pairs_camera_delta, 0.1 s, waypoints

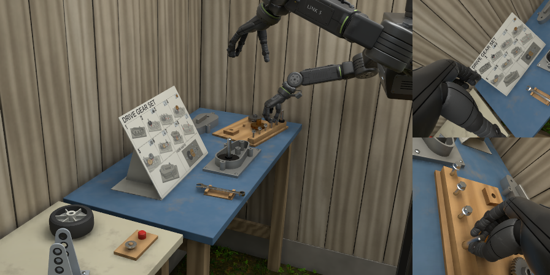R 288 -77 2156, -3 93 37, -98 4 -18, 8, tips 13 28 105, 20 48 106, 5 49 105, -9 34 55, -18 32 50. L 121 -221 1327, -2 93 37, 79 24 -56, 81, tips 13 10 103, 18 -89 104, 3 -90 105, -11 -90 102, -24 -88 86. Base. Camera 782, 2 -93 -37

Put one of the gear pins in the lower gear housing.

R: position x=+0 y=-7 z=-3 rotation rx=+0.1 ry=+0.5 rz=+0.2 grip=-8 thumb thumb_x=+1 thumb_y=+11 thumb_z=-4 index index_x=-1 index_y=-7 index_z=-2 middle middle_x=-1 middle_y=-4 middle_z=-2 ring ring_x=+0 ring_y=+0 ring_z=-2 little little_x=+1 little_y=+0 little_z=-1 | L: position x=+0 y=+1 z=+0 rotation rx=-0.1 ry=-0.2 rz=+0.0
